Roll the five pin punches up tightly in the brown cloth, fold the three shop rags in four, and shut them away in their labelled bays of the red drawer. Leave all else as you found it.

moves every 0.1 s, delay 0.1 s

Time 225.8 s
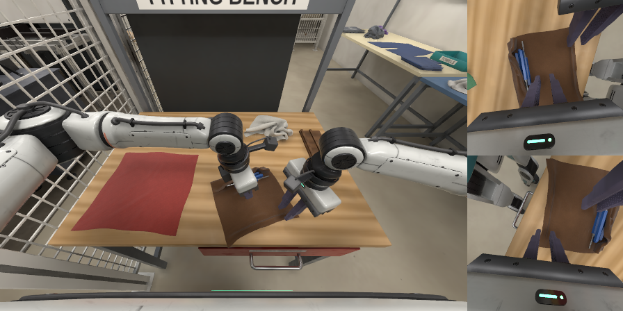C549 R541618295487599495465500594024e621554274 L512614308521598508535501406024e424544299 E500549

R499502500 L497507468498500503500e505502501
R499503500 L500509470498501503500
R499503500 L499510471498501503500
R499503500 L500510471499500503500
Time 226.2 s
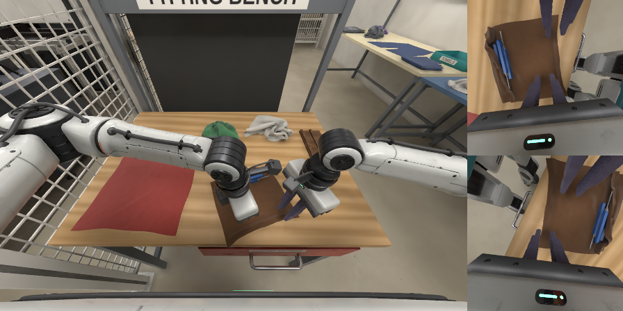C549 R541619295487599495465500594024e621554275 L511617294516598506535500406024e425544299 E500549

R499503500 L500509472499500503500
L500505483499500502500
hold
hold
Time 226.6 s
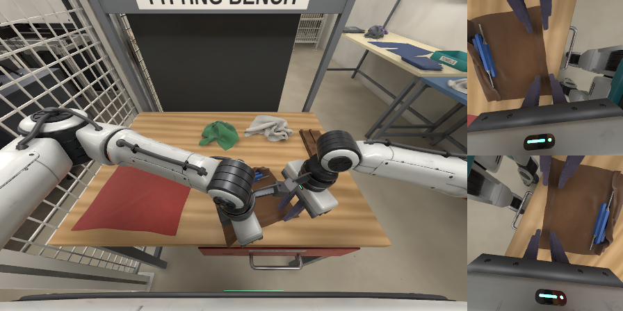C549 R540620295487599495465500594024e620555275 L511620284513599505535500406024e429547300 E500549

L500500500
R501501500 L500501500
R500505501 L500506501
R499511502 L500511501
R499513502 L499512502
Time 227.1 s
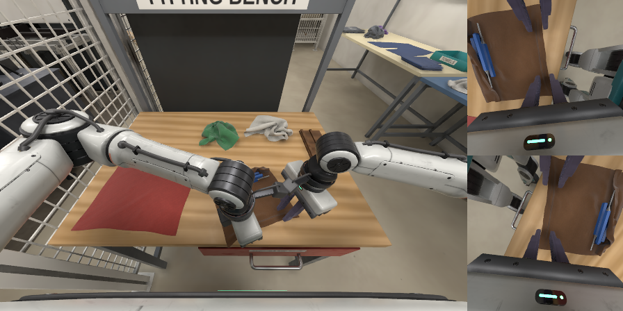C549 R540621296487599495465500594024e620555275 L511622285513599505535500406024e429547300 E500549

R500513501 L499512502
R500509500 L499509501
R500505501 L500505500
R500503501 L501503500
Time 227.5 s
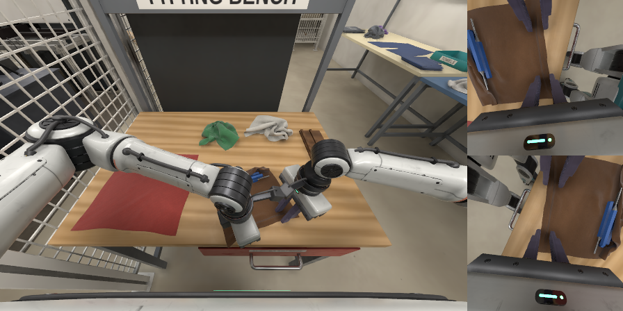C549 R540626296487599495465500594024e620557274 L510626285513599505535500406024e429550299 E500549

R500502500 L501502500
L500501500
R500501500
hold
hold
R500501500500500500494 L500501500500500500494
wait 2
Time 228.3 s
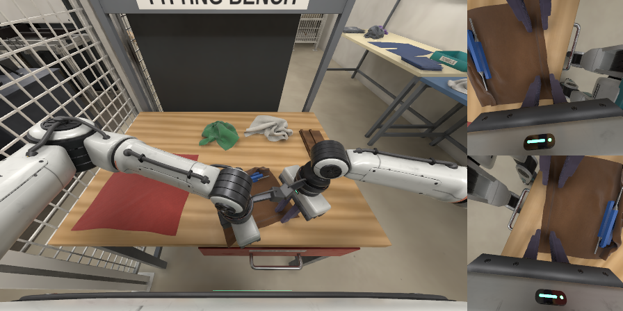C549 R540627296487599496465500594024e620557274 L510627285513599505535500406024e429550299 E500549

hold
hold
hold
R500501500500500500496 L500501500500500500496
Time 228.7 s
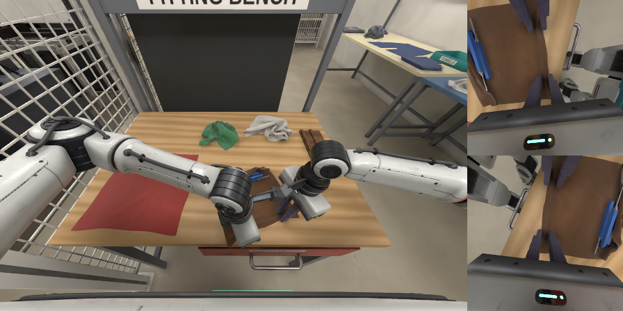C549 R540627296487599496465500594018e620557274 L510626285513599505535500406018e429550299 E500549

hold
hold
hold
R500501500500500500495 L500501500500500500495
hold
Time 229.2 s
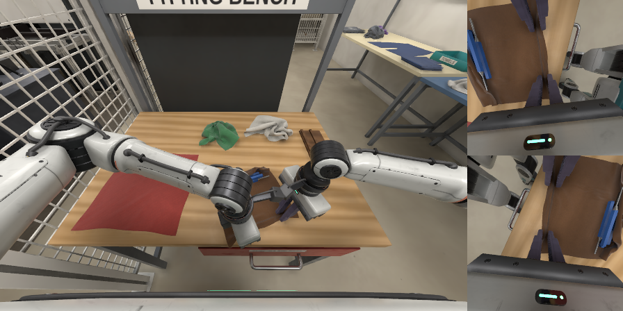C549 R540627296487599496465500594014e620557274 L510626285513599505535500406014e429550299 E500549

hold
hold
R500501500500500500497 L500501500500500500497
hold
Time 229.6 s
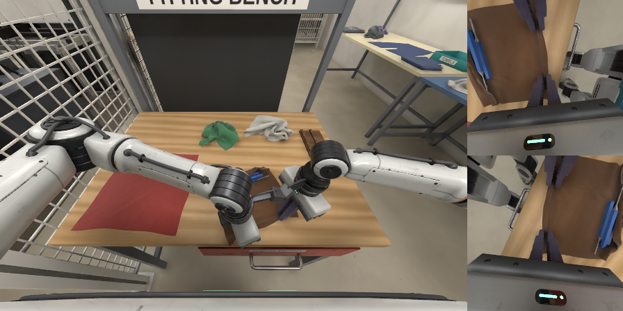C549 R540627296487599496465500594009e620557274 L510626285513599505535500406009e429550299 E500549

R500501500500500500505 L500501500500500500505
hold
R500501500500500500495 L500501499500500500495
hold
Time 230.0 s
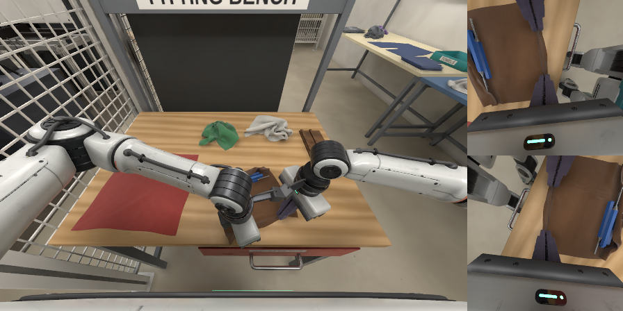C549 R540627296487599496465500594005e620557274 L510626285513599505535500406003e429550299 E500549

hold
L500501500
hold
hold
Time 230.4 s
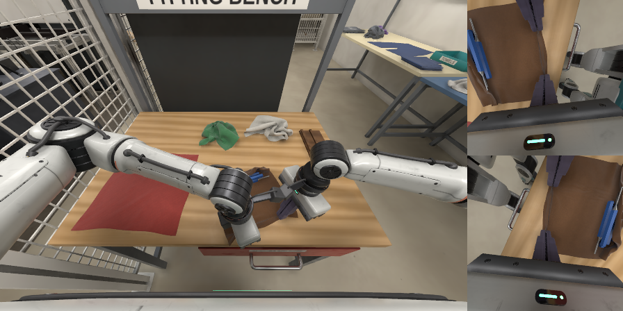C549 R540627296487599496465500594001e620557274 L510626285513599505535500406002e429550299 E500549

hold
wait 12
R500489502 L499490502
R499478505 L497478505
R498473508 L496473507
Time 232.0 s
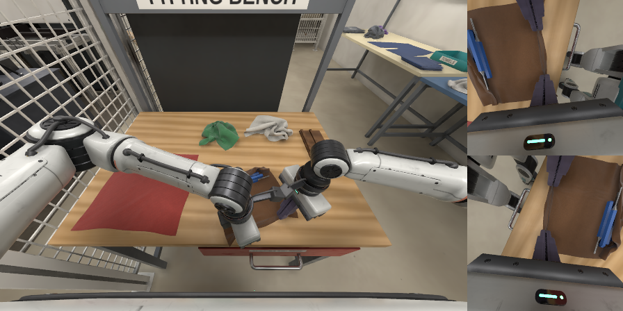C549 R540625297487599496465499594001e620557275 L510625285513599505535500406002e429550299 E500549

R496474509 L496474509
R496475509 L497475510
R497475510 L496476511e496483500
R496477513 L495477513e493483499
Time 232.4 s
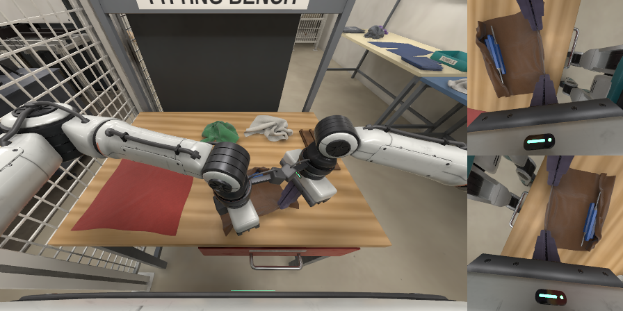C549 R539613300487599496465500594001e618552278 L509613289513599505535500406002e426543299 E500549

R494479516 L495479516
R494480517 L494481517
R494481517 L494481517
R493483519 L493483519
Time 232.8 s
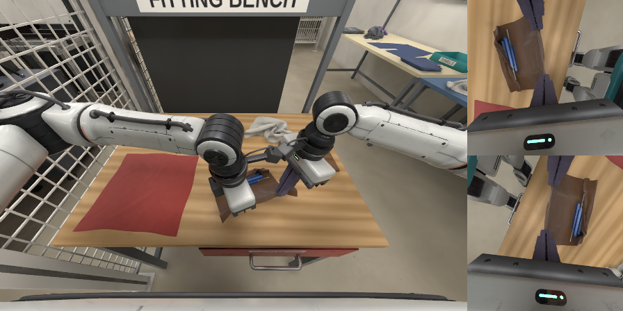C549 R537605307487599495465500594001e614549283 L506605296513599505535500406002e422539299 E500549

R492486521 L492486521
R492487522 L492487522
R492488522 L492488523
R492491523 L492491524
